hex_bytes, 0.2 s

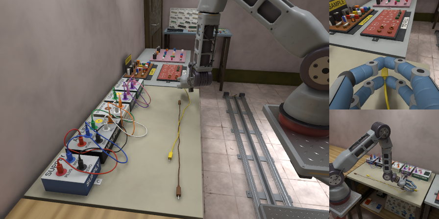R 107 447 1071, -21 47 86, 98 5 21, 0, tips 18 -4 145, 18 5 145, -18 9 147, -18 -7 146. Base. Camera 514, 1 49 87, 100 -2 0

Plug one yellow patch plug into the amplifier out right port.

8607486B474C7E798BFFF800800800800800800800800800800800800800800800
